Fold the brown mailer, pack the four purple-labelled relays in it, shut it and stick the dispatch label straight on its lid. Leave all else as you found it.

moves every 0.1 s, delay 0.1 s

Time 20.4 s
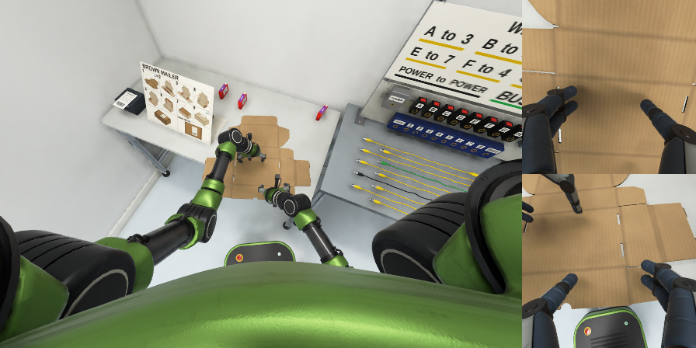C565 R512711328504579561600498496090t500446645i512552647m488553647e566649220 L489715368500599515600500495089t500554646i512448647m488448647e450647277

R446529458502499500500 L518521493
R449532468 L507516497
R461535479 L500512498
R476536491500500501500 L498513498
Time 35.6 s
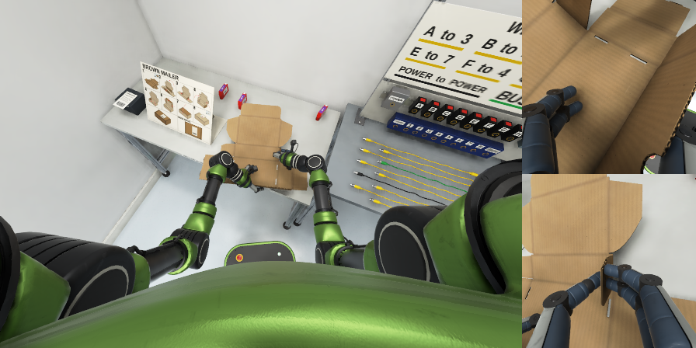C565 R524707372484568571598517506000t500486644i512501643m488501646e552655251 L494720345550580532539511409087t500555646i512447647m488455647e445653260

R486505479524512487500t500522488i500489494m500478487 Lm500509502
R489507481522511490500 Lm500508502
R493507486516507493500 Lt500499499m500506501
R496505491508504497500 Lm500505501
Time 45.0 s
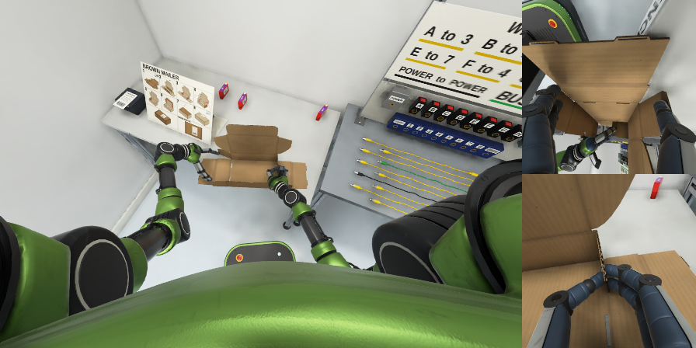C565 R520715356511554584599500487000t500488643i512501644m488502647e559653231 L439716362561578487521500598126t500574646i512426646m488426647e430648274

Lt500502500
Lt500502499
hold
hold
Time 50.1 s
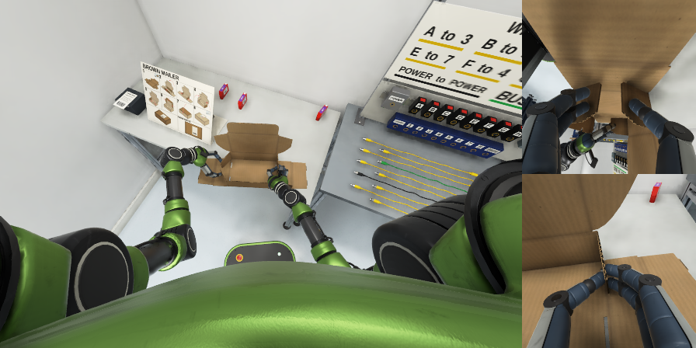C565 R521715356512552585599499487000t500488643i512502644m488502647e559653232 L448712357561579492513500599048t500535645i512470647m488470647e436652263

Lt500508500i500508500m500502500
L503500500i500472499m500476500
L503500500i500468500
L504500499
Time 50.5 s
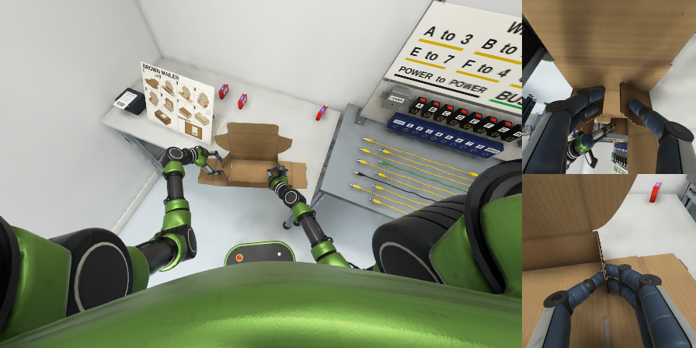C565 R521715356512552585599499487000t500488643i512502644m488502647e559653232 L449712357561579492513500599048t500539645i512477648m488472647e436652263

L504500500t500502500
L504500500t500491500i500531499m500526499
L504500500
L508500500501500500500m500525499
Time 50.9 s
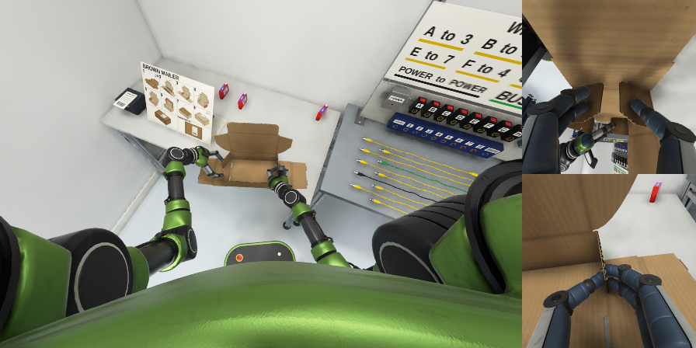C565 R521715356512552585599499487000t500488643i512502644m488502647e559653232 L450712357561579492513500599041t500536645i512481648m488476647e436652262

L514500499t500506500i500478498m500483499
L520500499502501500500
L524500499503502500500
L528500499504502500500i500487499
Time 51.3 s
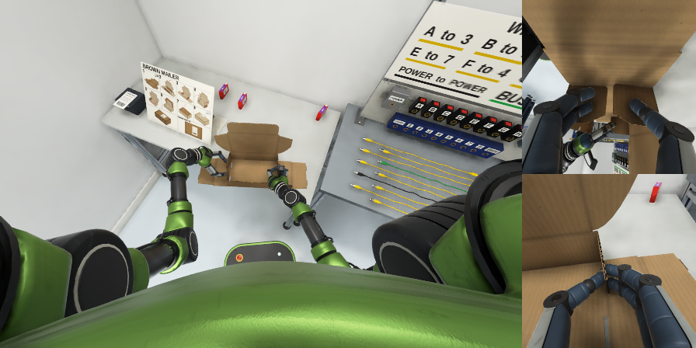C565 R521715356512552585599499487000t500488643i512502644m488502647e559653232 L454712357561579493514499599056t500540645i512467647m488465647e437653261

L529500499504502500500
L530501499503502499500
L528501499503501499500
L525500500503501499500
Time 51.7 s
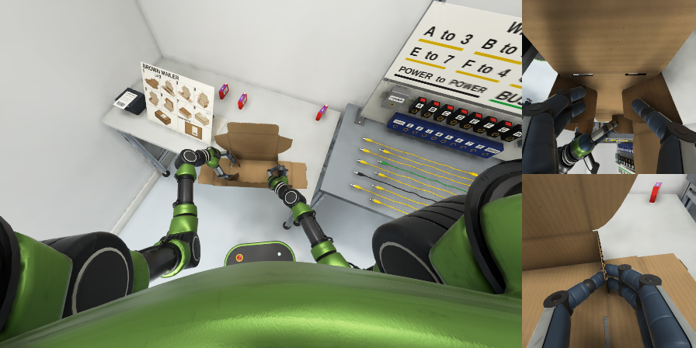C565 R521715356512552585599499487000t500488643i512502644m488502647e558653232 L464712356561579494516494598065t500541645i512459646m488459646e439653259

L521500499503501500500
L513500499
L507500499
hold
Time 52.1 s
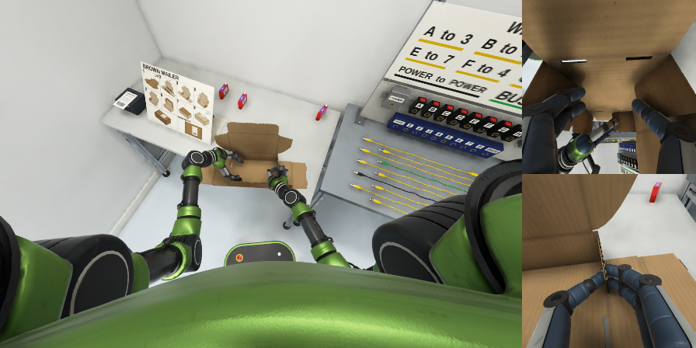C565 R521715356512552585599499487000t500488643i512502644m488502647e558653232 L470712356561579496517491598065t500541645i512459646m488459646e440654257

hold
hold
L490497501498499500500t500502500i500499500m500499500
L478493502496498500500t500504500i500496500m500496500
L462484503494497501500t500507500i500494500m500494500
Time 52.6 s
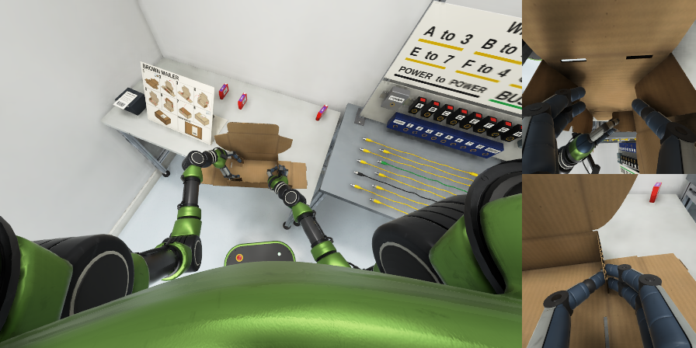C565 R521715356512552585599499487000t500488643i512502644m488502647e558653232 L470712356561579496517492598065t500541645i512459646m488459646e440654257

L453476502493497501500t500507500i500494500m500493500
L449466501494497501500t500506500m500494500
L453462499
L467471498t500501500
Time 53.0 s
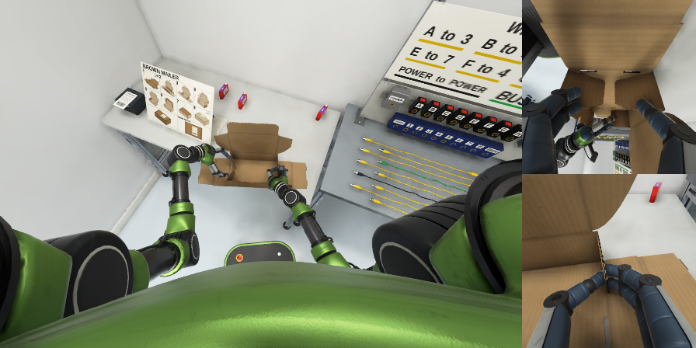C565 R521715356512552585599499487000t500488643i512502644m488502647e558653232 L455705357561579493513499599078t500548646i512453647m488453647e438653260

L484484499
hold
hold
hold
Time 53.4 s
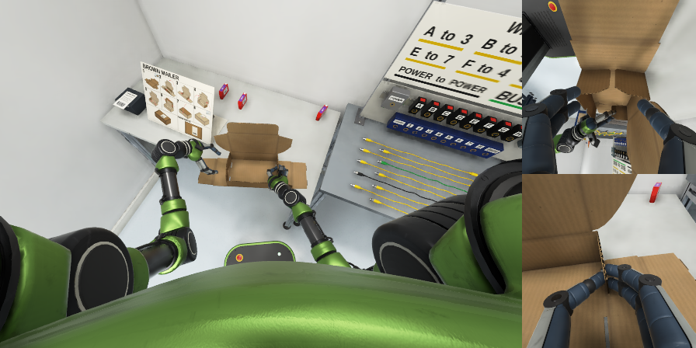C565 R521715356512552585599498487000t500488643i512502644m488502647e559653232 L447698356561579492513500599080t500550646i512453646m488452647e436653261

L500500500
L498501496502502503500t500492500i500505500m500508500
L495502490506504507500t500489500m500511500
L491506480511507514500t500495500i500505500m500505500
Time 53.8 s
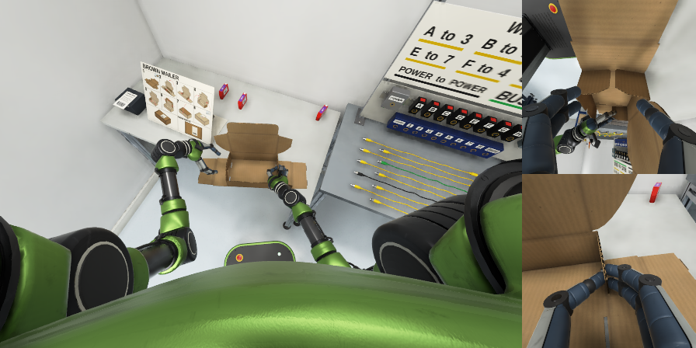C565 R521715356512552585599499487000t500488643i512502644m488502647e559653232 L447698356559580492514499599074t500546646i512454646m488455647e436653261

L486509470517510521500t500495500i500505500m500505500
L482512462521513526500i500505500
L479513457523516528500t500499500i500501500m500501500
L475518457522520525500t500492499i500506500m500507500
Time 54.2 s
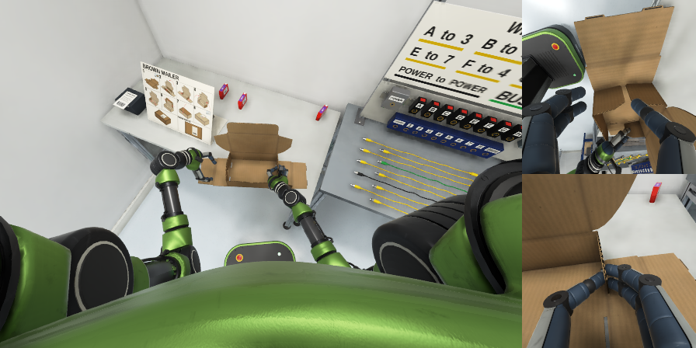C565 R521715356512552585599499487000t500488643i512502644m488502647e558653232 L441701346539592504528484595062t500540646i512460646m488461647e440655248

L470525459518526518500t500499500i500502500m500501500
L467533464516530512500t500492499i500507499m500506499
L467539471518532509500t500503500i500500501m500498500
L471544479522531508500i500499500
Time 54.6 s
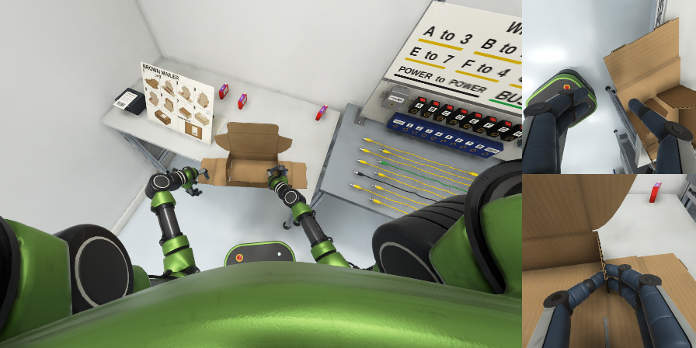C565 R521715356512552585599499487000t500488643i512502644m488502647e558653232 L430710333522596517558473577053t500535645i512464646m488465646e446655234

L474547488526531508500
L479549497527530509500
L482548506528529511500
L488540515528527513500
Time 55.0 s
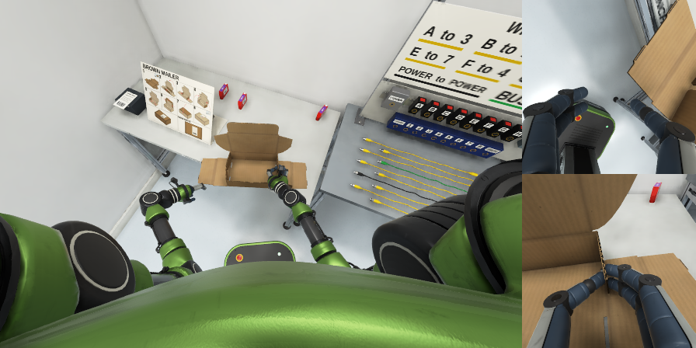C565 R521715356512552585599499487000t500488643i512502644m488502647e558653232 L421726329523590537583462541059t500539645i512462646m488463647e446655237

L492525523528526514500
L496509528529525515500
L499499528531523515500
L500494525533519513500
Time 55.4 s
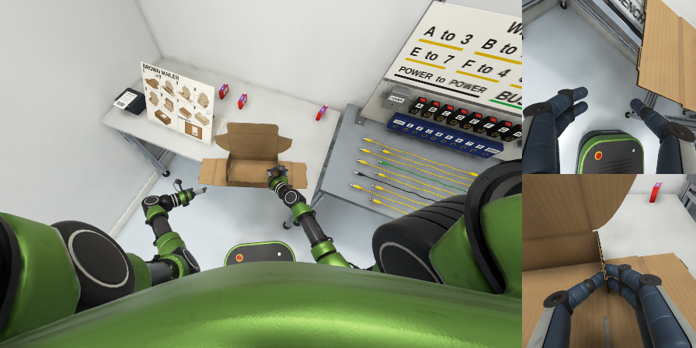C565 R521715356512552585599498487000t500488643i512502644m488502647e559653232 L419734337524577559595469502059t500539645i512462646m488462647e438655246

L501492522535517511500
L500485517529513508500
L499475512515510504500
L500466507502506500500
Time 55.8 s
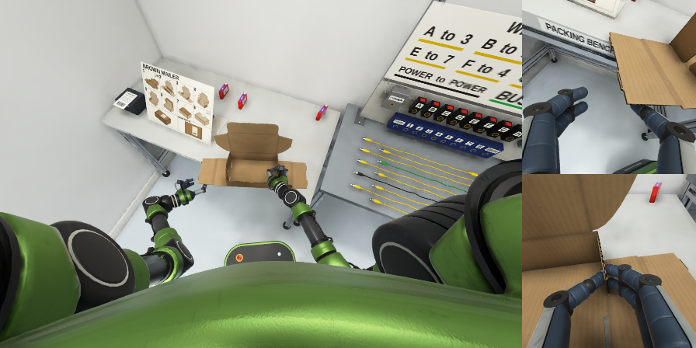C565 R521715356512552585599498487000t500488643i512502644m488502647e559653232 L419730344530555578596485475059t500539645i512462646m488462647e433654252

L501462507495504499500
L506462506492503499500
L509462507492503499500t500499500
L513463508493503498500
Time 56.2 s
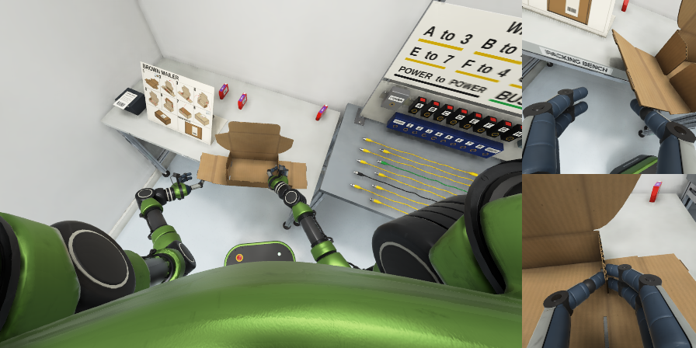C565 R521715356512552585599499487000t500488643i512502644m488502647e558653232 L419718346534558574594483470060t500539645i512462646m488462647e435654250

R497505498503500501500 L517465508494502497500t500499501
L522469508494503496500
L526472507494504496500
L529476507495505495500t500501500
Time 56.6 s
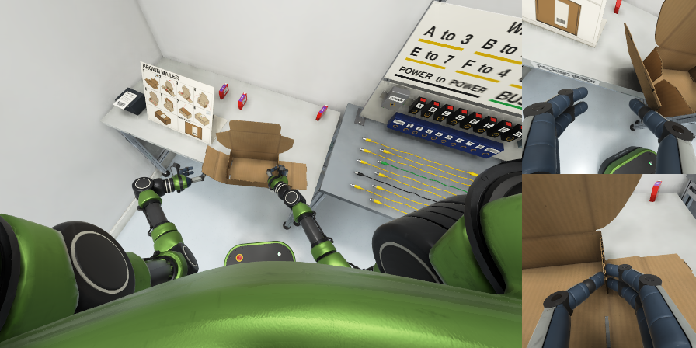C565 R520715356511552585599500487000t500488643i512502644m488502647e559653232 L425706349538563568592478469058t500538646i512462646m488462647e437655248

L532479508496506494500
L533482508497506494500
L535485509497506494500t500502500
L536488509498506495500
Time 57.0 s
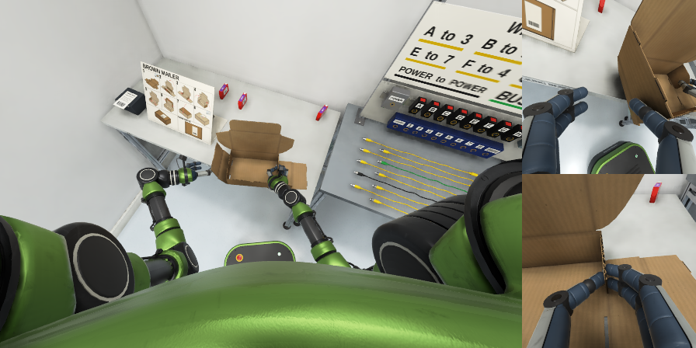C565 R521715356512552585599499487000t500488643i512502644m488502647e559653232 L436699351546563562589471464058t500538646i512462646m488462647e437655249

L537492509499505495500
L537495510500504496500
L537499511
L537504512t500501499
